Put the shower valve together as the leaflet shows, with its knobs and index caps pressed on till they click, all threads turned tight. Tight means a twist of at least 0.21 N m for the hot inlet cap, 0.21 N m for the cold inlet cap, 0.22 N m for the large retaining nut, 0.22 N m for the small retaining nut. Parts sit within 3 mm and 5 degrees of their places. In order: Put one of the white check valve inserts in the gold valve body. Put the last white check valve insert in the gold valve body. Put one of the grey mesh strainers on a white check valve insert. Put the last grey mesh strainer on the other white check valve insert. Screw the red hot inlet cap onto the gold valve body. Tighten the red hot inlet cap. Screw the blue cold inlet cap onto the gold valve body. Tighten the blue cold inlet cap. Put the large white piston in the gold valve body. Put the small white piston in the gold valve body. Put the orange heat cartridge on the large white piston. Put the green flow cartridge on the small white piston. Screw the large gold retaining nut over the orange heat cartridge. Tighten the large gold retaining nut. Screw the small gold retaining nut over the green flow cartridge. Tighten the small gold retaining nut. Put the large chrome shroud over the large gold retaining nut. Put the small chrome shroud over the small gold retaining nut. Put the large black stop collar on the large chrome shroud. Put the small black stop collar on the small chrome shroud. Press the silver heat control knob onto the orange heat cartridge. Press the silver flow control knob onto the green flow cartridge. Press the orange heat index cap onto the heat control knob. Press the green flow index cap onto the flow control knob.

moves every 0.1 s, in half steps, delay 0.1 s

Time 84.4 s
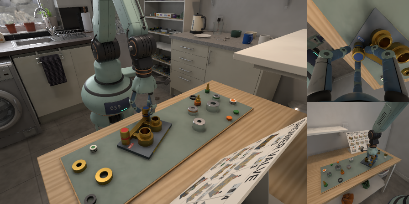C531 R493597403500600500472500404040t500472646i524514646m476514646e460470451

R500500500500384500500
R501500498501382498500
R500500500501384498500
R500500500500384500500
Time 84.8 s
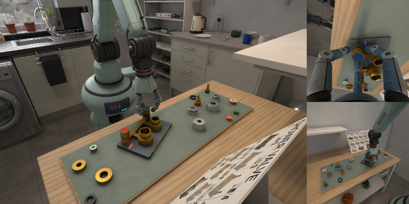C531 R493597402501600500557500418040t500472646i524514646m476514646e460470451

R500500500500382500500
R500500500500380500500
R500500500500382500500
R500500500500384500500
